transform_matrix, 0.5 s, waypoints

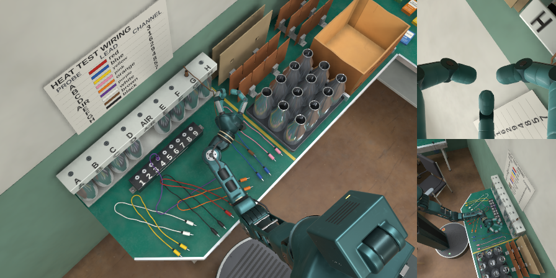R 587 -334 279, 69 -70 20, 72 68 -13, 26, tips 0 -21 137, 18 11 136, -19 11 137. Base. Camera 190 252 1505, 24 -30 -92, -77 -64 1
matrix: 0.039 0.722 0.691 0.587 -0.234 0.679 -0.696 -0.334 -0.971 -0.134 0.196 0.279; gripper: 0.026; thumb: 0.000 -0.021 0.137; index: 0.018 0.011 0.136; middle: -0.019 0.011 0.137
base: 0.000 0.000 0.000

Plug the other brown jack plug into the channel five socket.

matrix: 0.546 0.797 0.257 0.522 -0.118 0.377 -0.919 -0.335 -0.829 0.472 0.300 0.243; thumb: 0.000 -0.022 0.137; index: 0.018 0.010 0.136; middle: -0.019 0.011 0.136
